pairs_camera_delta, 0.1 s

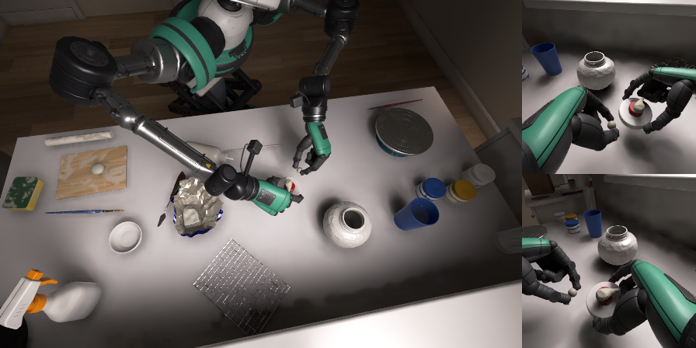R 76 41 695, 40 -12 91, 77 58 -26, 43, tips 15 8 125, 15 87 125, 6 46 62, -10 43 56, -22 41 51. L 112 -17 708, -45 68 58, -68 -68 27, 4, tips 15 -33 125, 16 -60 125, 7 -44 73, -10 -40 65, -21 -39 58. Camera 708, 2 -43 -90

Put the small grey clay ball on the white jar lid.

R: position x=+0 y=+0 z=+0 grip=-15 thumb thumb_x=+0 thumb_y=+9 thumb_z=+0 index index_x=+1 index_y=-9 index_z=+0 middle middle_x=+0 middle_y=+0 middle_z=+0 ring ring_x=+0 ring_y=+0 ring_z=+0 little little_x=+1 little_y=-1 little_z=+1 | L: position x=+9 y=+13 z=-17 rotation rx=-0.2 ry=-0.1 rz=-0.7 grip=-2 thumb thumb_x=+0 thumb_y=-2 thumb_z=+0 index index_x=+1 index_y=+1 index_z=+0 middle middle_x=+0 middle_y=+0 middle_z=+0 ring ring_x=+0 ring_y=+0 ring_z=+0 little little_x=-1 little_y=+0 little_z=+1
